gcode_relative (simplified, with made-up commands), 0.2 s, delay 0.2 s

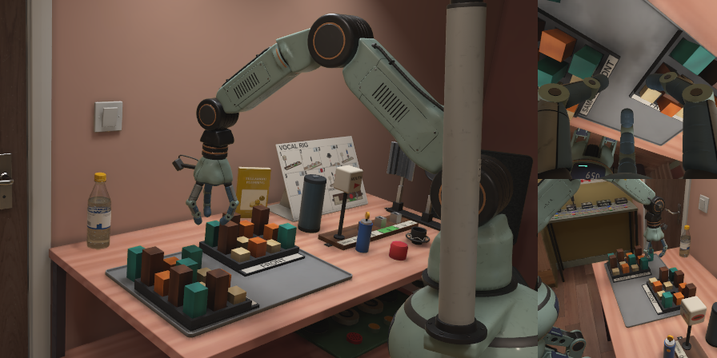R 554 16 143, 0 -1 -100, -16 -99 1, 51, tips 0 -33 146, 29 16 146, -29 16 146. Base. Camera -327 1061 646, 55 -79 -28, -80 -59 11

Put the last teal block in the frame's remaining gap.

G91 G1 X17.7 Y39.7 Z-6.1 A0.0 B0.0 C0.0 S50.9
